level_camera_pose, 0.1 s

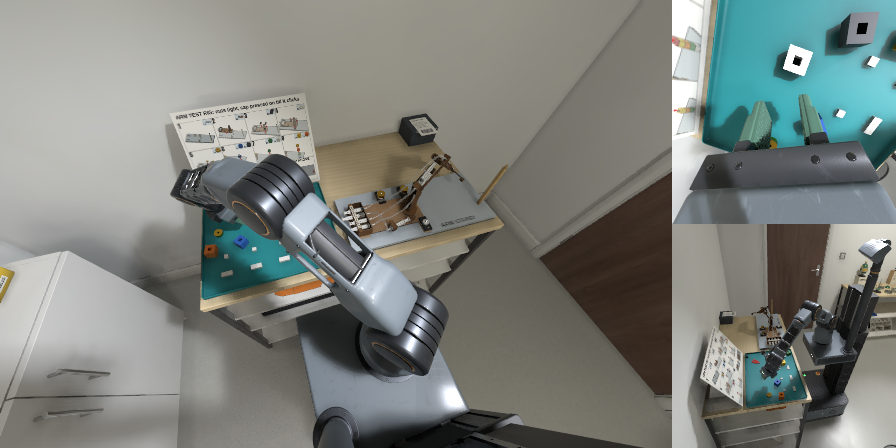R -295 604 450, 26 93 28, 73 0 -68, 36. Base. Camera 682, 0 82 57, 100 0 0
R426651363526593528573500432036 B500500500

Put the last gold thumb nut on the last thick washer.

R413654358519592533587500451036
